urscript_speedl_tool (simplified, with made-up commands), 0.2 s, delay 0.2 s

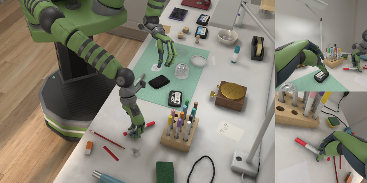R -2 1080 856, -17 98 10, 53 17 -83, 7, tips 14 31 147, 23 53 144, 5 53 144. L 133 951 1135, -4 64 -77, -66 56 50, 35, tips 15 -16 147, 23 -66 144, 6 -66 144. Camera 1097, 1 70 71, 100 -2 0

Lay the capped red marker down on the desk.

right: speedl(in_tool([0.002, 0.000, 0.000, 0.00, 0.00, 0.00]), a=5)
right: rq_move(255)
right: set_thumb([0.000, 0.000, 0.000])
right: set_index([0.000, 0.000, 0.000])
right: set_middle([0.000, 0.000, 0.000])
left: speedl(in_tool([0.002, 0.033, -0.050, -0.02, 0.03, 0.32]), a=5)
left: rq_move(179)
left: set_thumb([0.000, 0.000, 0.000])
left: set_index([0.000, 0.000, 0.000])
left: set_middle([0.000, 0.000, 0.000])
